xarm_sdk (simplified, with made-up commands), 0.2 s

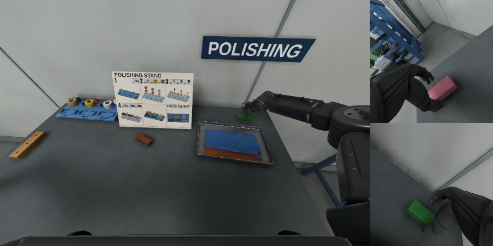R 670 -368 38, 0 0 -100, 97 -23 0, 48, tips 12 9 104, 20 69 105, 5 70 105, -9 34 55, -18 33 50. L 222 811 37, 0 0 -100, 4 -100 0, 47, tips 13 -10 104, 20 -70 105, 5 -69 105, -8 -34 56, -18 -33 50. Base. Head 0 48. Camera 132 1 558, 67 0 -74, 0 -100 0
right.set_servo_cartesian([669.6, -368.0, 38.4, 179.9, 0.0, 77.0])
right.set_gripper_position(503)
right.move_thumb(12.3, 9.2, 104.2)
right.move_index(19.7, 69.3, 104.9)
right.move_middle(4.9, 69.6, 105.0)
right.move_ring(-8.6, 33.9, 55.2)
right.move_little(-18.3, 32.8, 50.3)
left.set_servo_cartesian([222.3, 811.1, 37.4, 180.0, -0.1, 2.4])
left.set_gripper_position(499)
left.move_thumb(12.9, -9.6, 104.4)
left.move_index(19.8, -69.9, 104.7)
left.move_middle(5.4, -69.3, 104.8)
left.move_ring(-8.4, -34.0, 55.5)
left.move_little(-18.1, -32.6, 50.1)
base.move(0.0, 0.0, 0.0)
head.move(-0.1, 48.0)

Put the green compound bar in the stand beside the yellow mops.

right.set_servo_cartesian([668.8, -368.2, 23.9, 179.8, 0.0, 77.0])
right.set_gripper_position(506)
right.move_thumb(12.4, 9.0, 104.2)
right.move_index(19.6, 68.6, 104.9)
right.move_middle(4.9, 69.8, 105.1)
right.move_ring(-8.7, 33.7, 55.2)
right.move_little(-18.1, 32.8, 50.4)
left.set_servo_cartesian([222.4, 811.0, 24.2, 180.0, -0.1, 2.3])
left.set_gripper_position(501)
left.move_thumb(13.0, -9.4, 104.4)
left.move_index(19.8, -70.0, 104.7)
left.move_middle(5.3, -69.3, 104.8)
left.move_ring(-8.5, -34.1, 55.0)
left.move_little(-17.9, -32.6, 50.1)
base.move(-0.1, -0.2, 0.0)
